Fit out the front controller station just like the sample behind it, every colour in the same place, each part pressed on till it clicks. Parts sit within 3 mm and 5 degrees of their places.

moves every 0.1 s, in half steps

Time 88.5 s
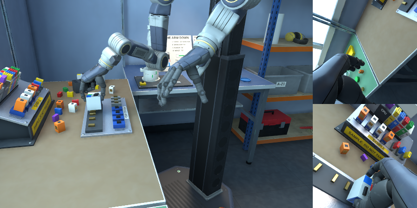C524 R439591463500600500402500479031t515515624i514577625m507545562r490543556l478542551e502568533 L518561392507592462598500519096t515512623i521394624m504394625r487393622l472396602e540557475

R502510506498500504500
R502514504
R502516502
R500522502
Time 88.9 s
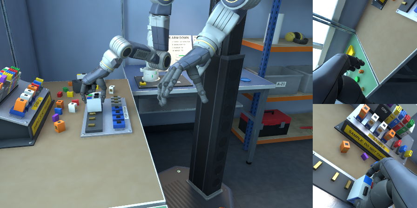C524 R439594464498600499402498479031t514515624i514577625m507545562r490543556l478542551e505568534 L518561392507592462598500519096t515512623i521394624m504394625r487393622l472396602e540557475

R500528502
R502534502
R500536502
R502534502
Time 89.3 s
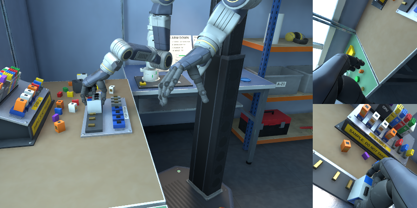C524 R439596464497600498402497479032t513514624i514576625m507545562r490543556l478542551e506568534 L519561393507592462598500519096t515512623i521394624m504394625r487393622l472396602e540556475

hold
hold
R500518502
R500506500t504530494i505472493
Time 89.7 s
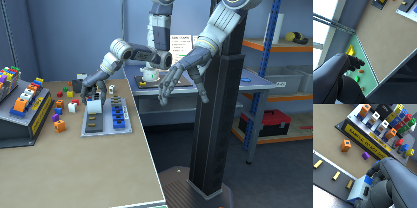C524 R439596464498600499402498479031t513514624i514576625m507545562r490543556l478542551e506568534 L519561393507592462598500519096t515512623i521394624m504394625r487393622l472396602e540557475

R500504500502500500500t501510499i501490499
R502504500t500499500i500501500
Rt499499500i499503500
R502502500t499498500i499504500
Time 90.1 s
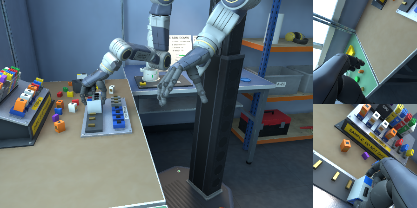C524 R438596464498600499402498479035t513511624i514578625m507545562r490543556l478542551e506568534 L518562392507592462598500519096t515512623i521394624m504394625r487393622l472396602e540557475

Rt500497500i500504500
Rt501493500i500508500m500499505r500498503l500498504
Rt502495500i501507500m500499506r500499503l500499503
R504492500t501498500m500500506r500498506l501498506
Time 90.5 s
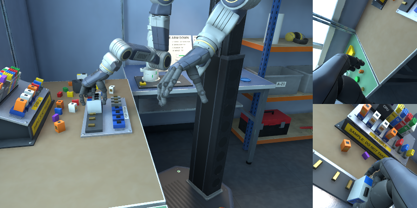C524 R438596464498600500402498479044t514505624i514585625m507544566r490542558l478540553e506568534 L518561392507592462598500519096t515512623i521394624m504394625r487393622l472396602e540557475

R504466500t501501500m500500506l501500503
R500442506m500500505l500500503
R487446536m500499504r500500502l500500502
R474464573r500500502
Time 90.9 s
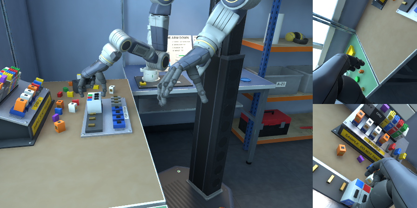C524 R438588465498600499402497479044t515506624i515587625m507544572r490541563l478540557e504568533 L518561392507592462598500519096t515512623i521394624m504394625r487393622l472396602e540557475

R466482593r500500502
R462494601m500500501r500500502l501500501
R460498603
R460500601
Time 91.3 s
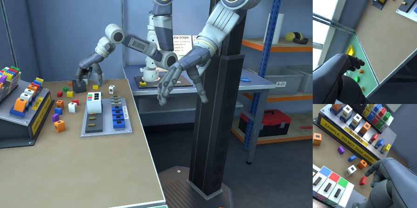C524 R430584486498600499402498479044t515506624i515587625m507543574r490541565l479540559e514567534 L518561393507592462598500519096t515512623i521394624m504394625r487393622l472396602e540557475

R462500601502500498500l500499501
R462498601
R462498601
R462500603
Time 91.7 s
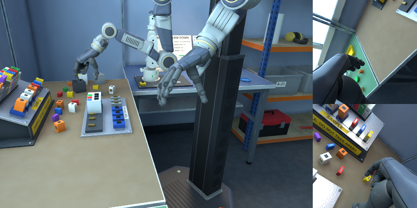C524 R421584508499600500402499479044t515506624i515587625m507543574r490541566l478539560e513568531 L518561392507592462598500519096t515512623i521394624m504394625r487393622l472396602e540557475

R462500603
R462498601
R462498601
R462498601
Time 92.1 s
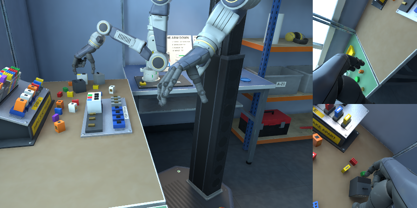C524 R411584534499600500402499479044t515506624i515587625m507543574r490541566l478539560e504568531 L518561393507592462598500519096t515512623i521394624m504394625r487393622l472396602e540557475

R462498601e440494523
R462500601
R464504597
R468510585500500500500
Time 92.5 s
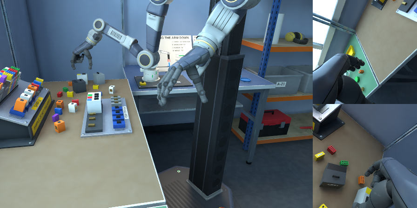C524 R402585556499600500402499479044t515506624i515587625m507543574r490541566l478539560e490566537 L518561393507592462598500519096t515512623i521394624m504394625r487393622l472396602e539556475

R479522560
R489530534
R496520514
R502506504
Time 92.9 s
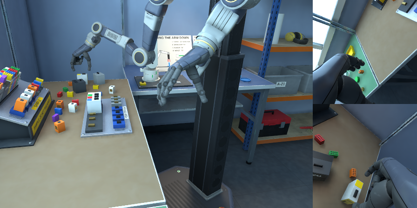C524 R398590565500600499402500479044t515506624i515587625m507543574r490541566l478539560e486565539 L518561393507592462598500519096t515512623i521394624m504394625r487393622l472396602e540556475

hold
hold
R504522498
R504544498502502500500t500505500i501495500
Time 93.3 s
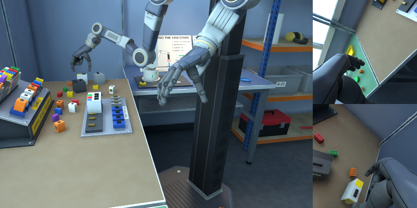C524 R398592565500600500402500479044t515506624i515587625m507543574r490541566l478539560e487565539 L518561393507592462598500519096t515512623i521394624m504394625r487393622l472396602e540556475

R504550498i501494500
R502544500500500500500t500505500i500494500
R502528500t500504500i500494500
Rt500504500i500495500
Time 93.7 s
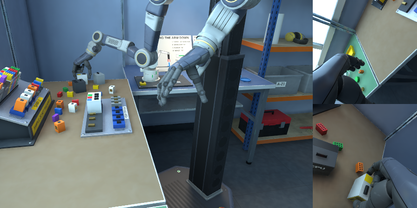C524 R398602565500600500402500479035t515512624i515580625m507543574r490541566l478539560e489566538 L518561393507592462598500519096t515512623i521394624m504394625r487393622l472396602e540556475

Ri500495500
Rt500505500i500494500
Rt501520497i502481497m500500497r500500498l501501498
R504492498t503533492i504469491r500500497
R504466496t503537490i504465489m500500497l501500497
